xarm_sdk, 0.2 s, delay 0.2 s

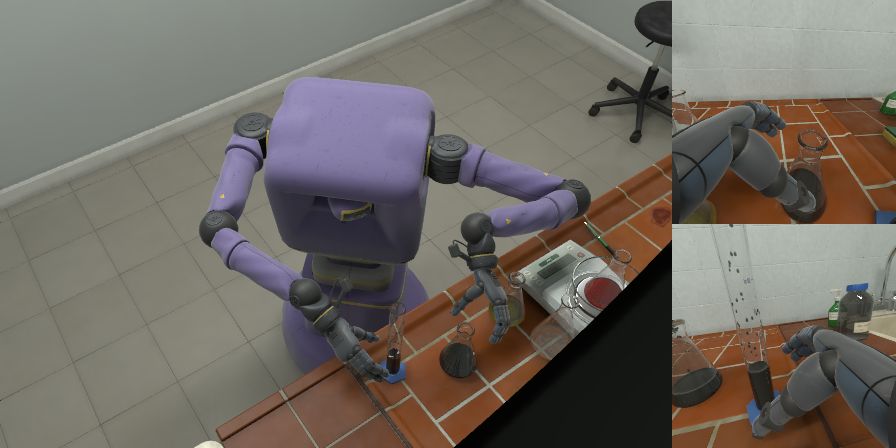R 644 162 70, -7 77 -63, 94 26 21, 83, tips 17 -11 104, 26 92 107, 7 92 107. L 563 358 127, 60 -31 -74, -54 -84 -9, 83, tips 17 11 104, 26 -92 106, 7 -92 106. Camera 1330 244 1291, -64 -15 -75, -20 98 -3
right.set_servo_cartesian([644.3, 162.0, 69.6, 161.4, -48.1, 119.4])
right.set_gripper_position(850)
right.move_thumb(17.0, -11.2, 104.1)
right.move_index(26.3, 91.9, 106.5)
right.move_middle(7.2, 91.9, 106.5)
left.set_servo_cartesian([563.0, 358.3, 126.6, -173.0, -42.0, -37.2])
left.set_gripper_position(850)
left.move_thumb(17.1, 10.8, 103.9)
left.move_index(26.3, -92.3, 106.4)
left.move_middle(7.2, -92.3, 106.4)

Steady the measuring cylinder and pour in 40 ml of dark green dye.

right.set_servo_cartesian([651.3, 118.6, 103.8, 161.5, -48.1, 119.4])
right.move_thumb(17.3, -10.4, 104.3)
right.move_index(26.3, 92.2, 106.8)
right.move_middle(7.2, 92.2, 106.1)
left.set_servo_cartesian([532.6, 373.5, 182.8, -173.0, -42.0, -37.2])
left.move_thumb(17.0, 11.2, 103.9)
left.move_index(26.3, -92.2, 106.3)
left.move_middle(7.2, -92.5, 106.3)
